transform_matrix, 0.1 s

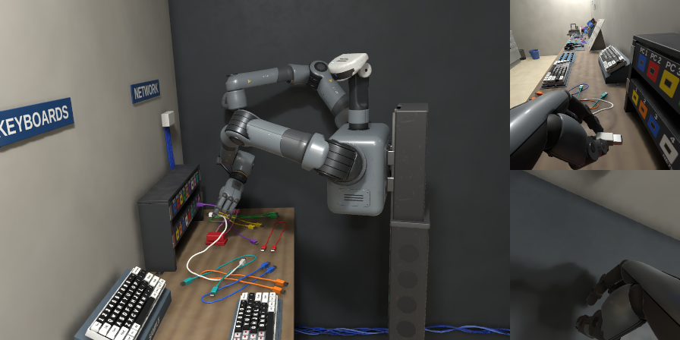R 594 -341 461, -16 -96 -24, 97 -20 15, 9, tips 25 28 124, 25 64 124, 6 44 75, -13 40 67. L 538 68 132, 49 25 -84, 46 -89 0, 0, tips 22 -39 123, 25 -65 126, 6 -43 75, -13 -40 67. Base. Camera -138 1452 674, 34 -91 -25, -94 -34 -5
right matrix: 0.193 0.969 -0.157 0.594 0.209 -0.197 -0.958 -0.341 -0.959 0.152 -0.241 0.461; gripper: 0.009; thumb: 0.025 0.028 0.124; index: 0.025 0.064 0.124; middle: 0.006 0.044 0.075; ring: -0.013 0.040 0.067
left matrix: 0.744 0.459 0.486 0.538 0.382 -0.889 0.254 0.068 0.549 -0.004 -0.836 0.132; gripper: 0.000; thumb: 0.022 -0.039 0.123; index: 0.025 -0.065 0.126; middle: 0.006 -0.043 0.075; ring: -0.013 -0.040 0.067
base: 0.000 0.000 0.000

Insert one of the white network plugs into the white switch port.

right matrix: 0.193 0.968 -0.158 0.593 0.209 -0.198 -0.958 -0.341 -0.959 0.151 -0.240 0.461; gripper: 0.010; index: 0.026 0.064 0.124; ring: -0.013 0.041 0.067
left matrix: 0.720 0.507 0.475 0.573 0.426 -0.862 0.275 0.070 0.548 0.005 -0.836 0.119; thumb: 0.024 -0.055 0.116; index: 0.024 -0.051 0.121
